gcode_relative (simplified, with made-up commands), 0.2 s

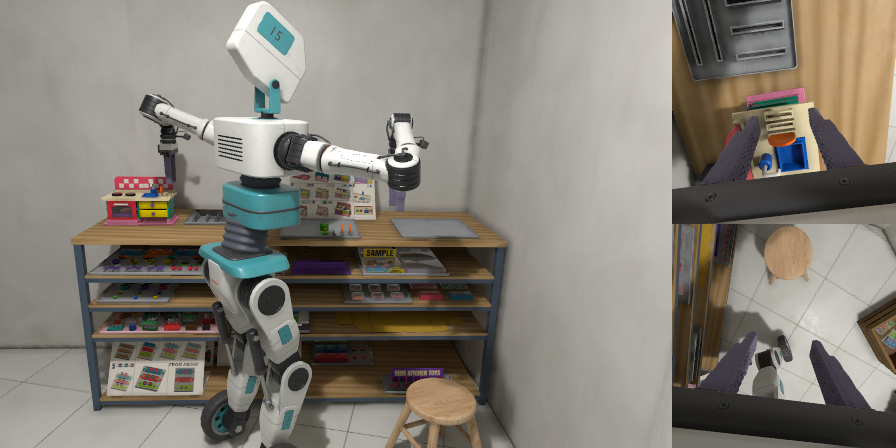R 352 -328 240, 0 0 -100, -48 -88 0, 70. L -4 719 197, 0 0 -100, -56 -83 0, 64. Base. Camera -737 -1365 565, 61 75 -26, 78 -62 2

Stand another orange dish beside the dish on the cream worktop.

T2 G91 G1 X32.4 Y-34.8 Z-6.5
